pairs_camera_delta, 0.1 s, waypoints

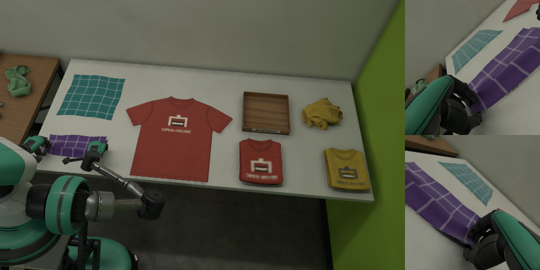R -499 94 1678, -4 40 92, -6 -92 40, 21, tips 15 29 124, 21 66 126, 3 66 125, -14 67 122, -29 69 110. L -746 73 1683, 3 40 92, -26 89 -38, 22, tips 15 -29 124, 21 -66 126, 4 -67 126, -14 -66 122, -29 -69 110. Base. Camera 2262, 2 -57 -82

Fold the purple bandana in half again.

R: position x=+0 y=+3 z=-2 rotation rx=-2.2 ry=+0.4 rz=-0.4 grip=+18 thumb thumb_x=+0 thumb_y=-9 thumb_z=+0 index index_x=+1 index_y=+7 index_z=-1 middle middle_x=+1 middle_y=+8 middle_z=+0 ring ring_x=+1 ring_y=+6 ring_z=-1 little little_x=+1 little_y=+6 little_z=-1 | L: position x=+1 y=+2 z=-1 rotation rx=-2.7 ry=-0.5 rz=+0.3 grip=+16 thumb thumb_x=+0 thumb_y=+9 thumb_z=+0 index index_x=+0 index_y=-7 index_z=+0 middle middle_x=+1 middle_y=-6 middle_z=-1 ring ring_x=+1 ring_y=-7 ring_z=-1 little little_x=+1 little_y=-6 little_z=-1 | base forward=+0 left=+1 turn_left=+0.0
